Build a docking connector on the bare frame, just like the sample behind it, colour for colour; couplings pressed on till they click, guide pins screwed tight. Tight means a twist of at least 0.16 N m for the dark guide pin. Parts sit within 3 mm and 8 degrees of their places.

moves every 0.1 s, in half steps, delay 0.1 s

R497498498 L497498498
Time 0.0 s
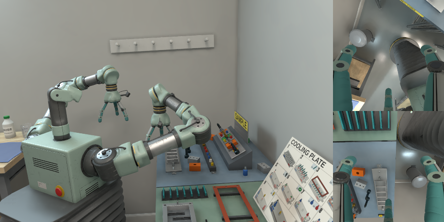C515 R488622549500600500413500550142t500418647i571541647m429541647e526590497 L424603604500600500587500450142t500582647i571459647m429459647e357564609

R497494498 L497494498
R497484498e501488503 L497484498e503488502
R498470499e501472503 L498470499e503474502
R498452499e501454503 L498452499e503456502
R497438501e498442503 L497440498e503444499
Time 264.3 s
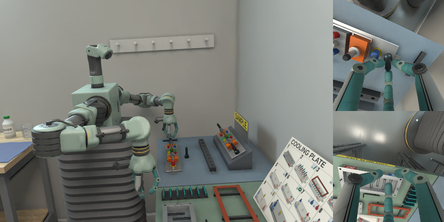C515 R473636466500600500529500596030t500478647i520512647m480512647e409572435 L499653656501600500419500559020t500518647i516491647m484491647e457605711

hold
Lt500496500i496502500m505502500
Lt500495500i495502500m505503500
Lt500495500i495503500m506503500
Lt500495500m506503499
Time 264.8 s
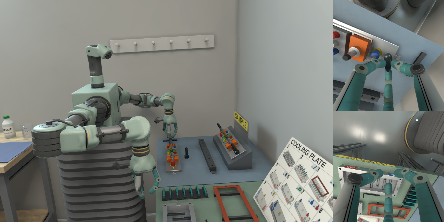C515 R473636466500600500529500596030t500478647i520512647m480512647e409572435 L499653656501600500419500559013t500514647i513493647m488493647e457605711

L499498502t500495500i499500499m502501499
Lt500494497i491505495m509505495
Lt500490493i484509490m515509490
Lt500489493i482510489m517510489
L499498502500504500500i483510490m516509490
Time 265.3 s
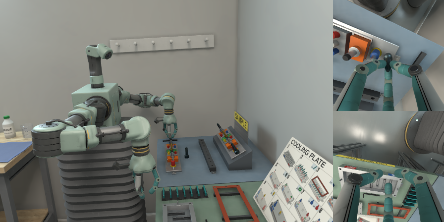C515 R473636466500600500529500596030t500478647i520512647m480512647e409572435 L499653656501600500419500559009t500512646i512493647m490494647e457605711

L499496502500520500500
L499496502500544500500i484509491
L499496502500582500500
L499496502500618500500
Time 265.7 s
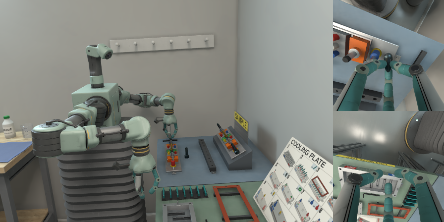C515 R473636466500600500529500596030t500478647i520512647m480512647e409572435 L499653655500600500424500565008t500512646i511494647m490494647e457604711

L499496502501644498500
L497496501501656498500
L497496501501660498500t500487493i482511488m518509489
L497498501500660500500t500486492i480512487m520510487
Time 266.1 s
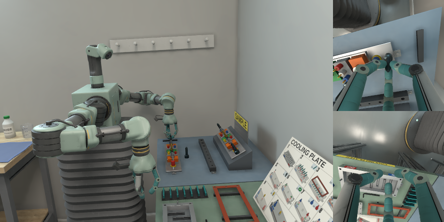C515 R473636466500600500529500596030t500478647i520512647m480512647e409572435 L499653655501600500481500598008t500512646i511493647m490494647e458600712

L499498502500660500500t500484491i478513485m522511485
L498496503500660500500
L498496503501662498500
L498496503501662498500
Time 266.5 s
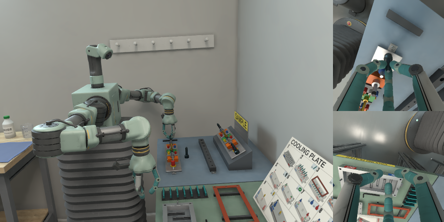C515 R473636466500600500529500596030t500478647i520512647m480512647e409572435 L499653655500600499561500579008t500511646i511494646m490494646e459595713

L496496503501662498500
L498496503501662498500
L498496503501662498500
L498496503501662498500
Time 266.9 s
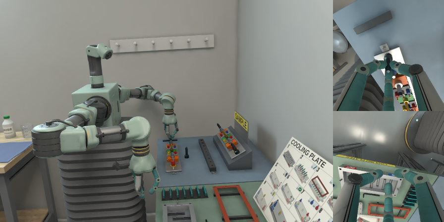C515 R473637466500600500529500596030t500478647i520512647m480512647e409572435 L499653655500600500600500505008t500511646i510494646m489495646e459590714

L498496503503662499500e509466500
L498496503503662499500
L499496502503662499500
L499498502500662500500i480513486m523510485
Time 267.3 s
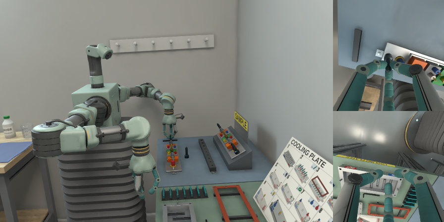C515 R473636466500600500529500596030t500478647i520512647m480512647e409571435 L499653655500600500569500428008t500512646i510494646m489495646e460586714

L498496503500662500500
L498496503500660500500
L498496503501660498500
L499496502501662498500
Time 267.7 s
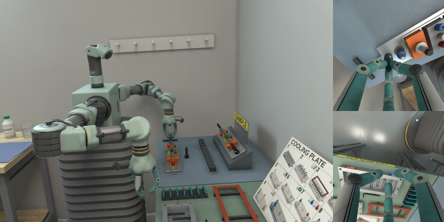C515 R473636466500600500529500596030t500478647i520512647m480512647e409571435 L499653655500600500490500400007t500512646i511494646m490495646e461582714

L499496502500662500500
L499498502500662500500
L499498502500662500500
L499496502501662498500e509468492
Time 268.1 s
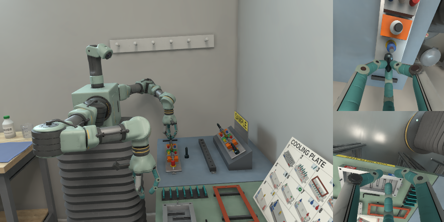C515 R473636466500600500529500596030t500478647i520512647m480512647e409571435 L499653655500600500419500442008t500512646i511494646m490495646e462578714

L499496502501662498500
L499496502503654499500
L499498502502614501500
L499496502500568500500
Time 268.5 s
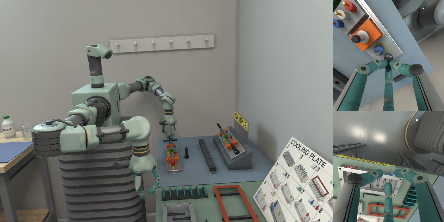C515 R473636466500600500529500596030t500478647i520512647m480512647e409571435 L499653655501600500403501523008t500512646i511494647m490495646e463574713

L499496502500528500500
hold
Lm521510486
hold
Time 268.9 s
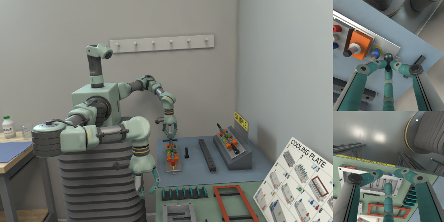C515 R473636466500600500529500596030t500478647i520512647m480512647e409571435 L499653655500600500414500550008t500512646i511494647m490495646e463573712

Lt500487493i484509490m517507490
Lt500496498i494503497m506503497
Lt500501500i501500500m499500500
Lt500502500i501499500m498499500
Lt500503500i502499500m497498500
Lt500504499i503498499m497498499
Lm497498500
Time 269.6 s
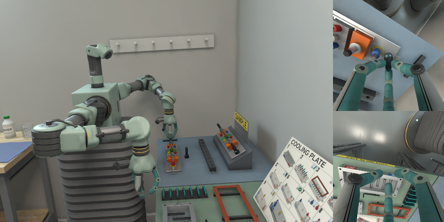C515 R473636466500600500529500596030t500478647i520512647m480512647e409571435 L499653656501600500414500550014t500516646i514493647m487493647e464572712

Lt500501500m497498500
L497498501500498500500i501499500
L497498501500482500500t500500501
L497498501500458500500
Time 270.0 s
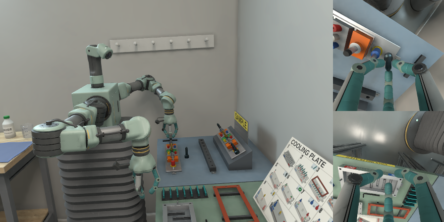C515 R473636466500600500529500596030t500478647i520512647m480512647e409571435 L499653656500600500413500550020t500517646i516492646m484491646e464572712

L497498501500422500500t500501500
L497496501498392499500
L497496501498370499500
L497496501498360499500
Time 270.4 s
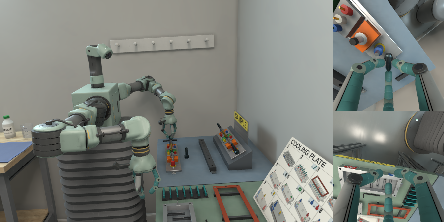C515 R473636466500600500529500596030t500478647i520512647m480512647e409571435 L499653655500600500401500512020t500518646i516491646m484491646e463574713

L497498501498356499500
L497498501499356502500
L499498502500356500500
L499498502500356500500
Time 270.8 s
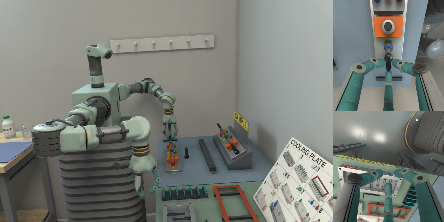C515 R473636466500600500529500596030t500478647i520512647m480512647e409571435 L499653655500600500419500441021t500518646i516491646m484491646e462578713

L499498502498356499500
L497500501498356499500
L497498501498356499500e498518499
L497498501500354500500
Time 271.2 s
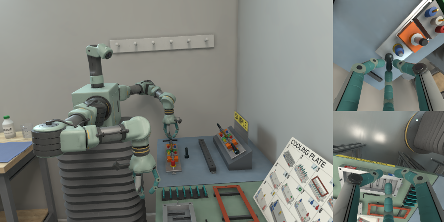C515 R473636466500600500529500596030t500478647i520512647m480512647e409571435 L499653656501600500483500401021t500518646i516491646m484491646e461581714

L497498501500354500500
L497498501498362499500
L497498501498398499500
hold
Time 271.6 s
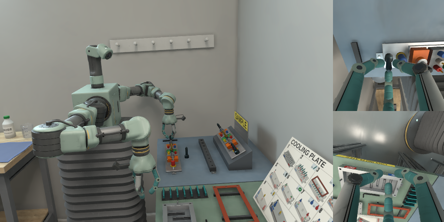C515 R473636466500600500529500596030t500478647i520512647m480512647e409572435 L499653655501600500555500417021t500518646i516491646m484491646e461584714

L499498502500476500500
hold
hold
hold
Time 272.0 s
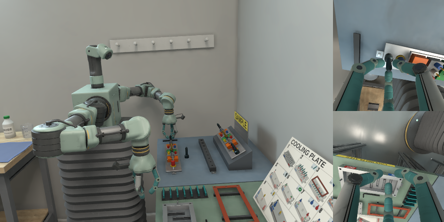C515 R473636466500600500529500596030t500478647i520512647m480512647e409572435 L499653656501600500569500428021t500518646i516491646m484491646e460586714

L497498501t500496500i497501500m503502500
Li496502500m504502500
Lt500495500i496502500m504502500
Lt500495500i496502500m504502500
Lt500499500i496502500m504502500
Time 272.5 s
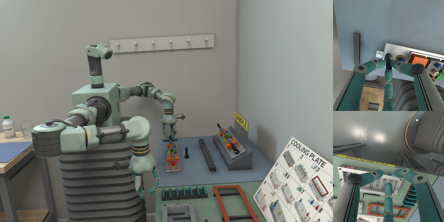C515 R473636466500600500529500596030t500478647i520512647m480512647e409572435 L499653656501600500569500427013t500515647i513493646m487493647e460586714

Lt500501500i496502500m500500499
Lt500494497i494503497m507504496
Lt500484492i484509489m518510489
Lt500481490i479512485m522513485
Li480511486
hold
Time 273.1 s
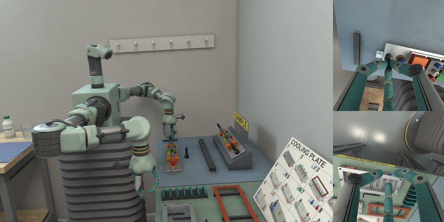C515 R473636466500600500529500596030t500478647i520512647m480512647e409572435 L499653656501600500569500427008t500512646i510495646m489493646e460586714

hold
L497498501500502500500
L497498501500514500500
L497498501500528500500
L497496501500542500500
L497496501500548500500
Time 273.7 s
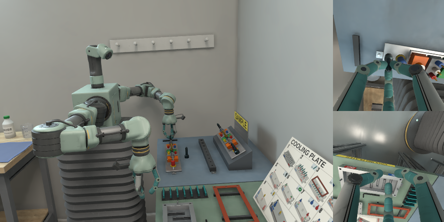C515 R473636466500600500529500596030t500478647i520512647m480512647e409572435 L499653655501600500563500422008t500512646i509494646m489494646e460585714

L497498501500550500500
L497498501500550500500
L497496501500550500500t500482490i481514485m523512485
L497496501500550500500t500481489i480515484m525512483
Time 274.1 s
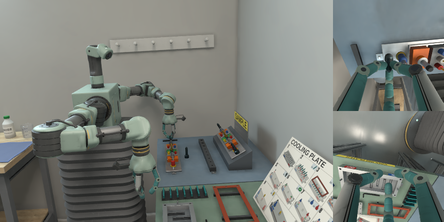C515 R473636466500600500529500596030t500478647i520512647m480512647e409572435 L499653656501600500540500409007t500512646i508493646m488495646e461584714

L497496501500550500500t500479487i478517481m528513480
L496496500500552500500t500477485i477519479m531513477
L495496502500552500500
L495496502500550500500m532512477
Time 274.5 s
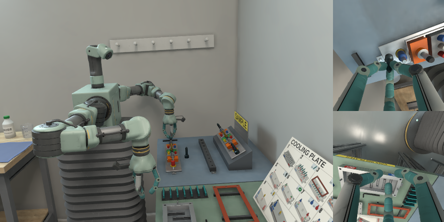C515 R473636466500600500529500596030t500478647i520512647m480512647e409572435 L499653656500600500515500401007t500512646i507493645m487497646e461583714

L495496502500542500500i479520480m532511478
L495496502500532500500
L497498501500498500500t499477486i480522480m533509478
hold
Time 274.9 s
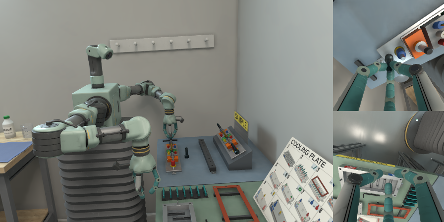C515 R473637466500600500529500596030t500478647i520512647m480512647e409572435 L500653655501600500493500400007t500511646i505492645m486498646e461582714

L496498503500486500500t499477486i481523480m534508477
hold
hold
Lt499479488i480520481m531510479
Lt499490495i491509493m515505493
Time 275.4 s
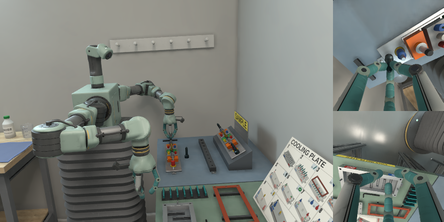C515 R473636466500600500529500596030t500478647i520512647m480512647e409572435 L500653655500600500499500400008t500512646i506492645m486497646e461583714

Lt500501500i501500500m500500501
Lt500502500i502499500m499499500
Lt500502500i503499500m498498500
L497498501t500503499i503499499m497498499
Lt500504499i506498500m497496499
Lt500505500i507499501m499496500
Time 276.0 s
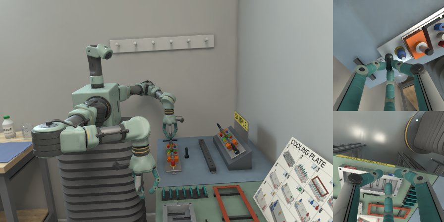C515 R473636466500600500529500596030t500478647i520512647m480512647e409572435 L499653656500600500499500400014t500516646i509491645m484496646e461583714

Lt500502501m500496501
hold
hold
Lm500499500
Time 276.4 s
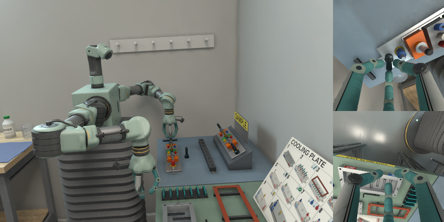C515 R473636466500600500529500596030t500478647i520512647m480512647e409572435 L499653655500600500499500400022t500519647i516490646m483491647e461583714

hold
Li501501501
hold
Lt500501500i501500500
L497482501
L497460501
L502444492500492500500
L507442479500482500500
L521454450500458500500
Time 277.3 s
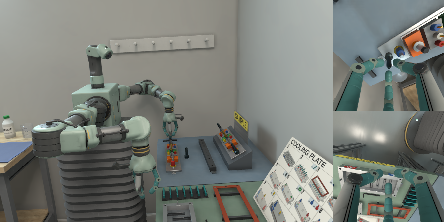C515 R473636466500600500529500596030t500478647i520512647m480512647e409572435 L499649655501600500500500400024t500520647i517490646m483490647e461581714

L535468421500434500500
L548484394500408500500
L555498377500392500500
L558508368500384500500
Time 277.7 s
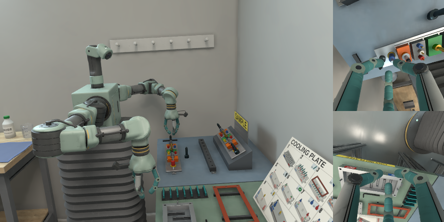C515 R473636466500600500529500596030t500478647i520512647m480512647e409572435 L504643646501600500528500404024t500520647i517490646m483490647e471580708

L559514363500380500500
L557518367500382500500
L553520374498388499500
L544518394498412499500
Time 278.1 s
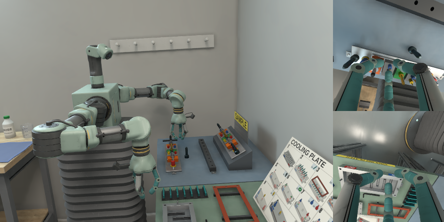C515 R473637466500600500529500596030t500478647i520512647m480512647e409572435 L514645625500600501579500438024t500520647i517490646m483490647e487587690

L535516417498440499500
L523510447498466499500
L511504472
hold
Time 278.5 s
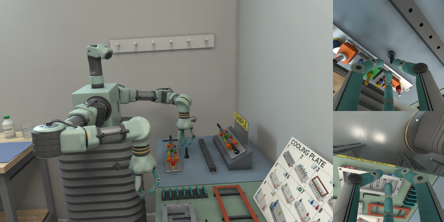C515 R473637466500600500529500596030t500478647i520512647m480512647e409572435 L520648610500600500596500474024t500520647i517490646m483490647e495592676

hold
hold
hold
L498514499500502500500
L498528499
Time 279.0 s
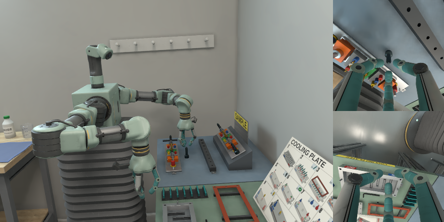C515 R473636466500600500529500596030t500478647i520512647m480512647e409572435 L521648609500600500597500476024t500520647i517490646m483490647e496593675

L498542499
L497542501
L497528501
hold
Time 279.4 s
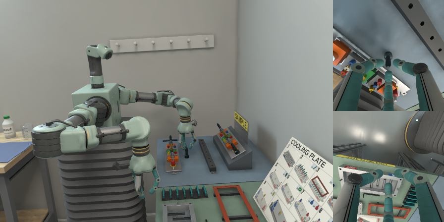C515 R473637466500600500529500596030t500478647i520512647m480512647e409572435 L521654608500600500597500476024t500520647i517490646m483490647e496596674

L499504502
hold
hold
hold
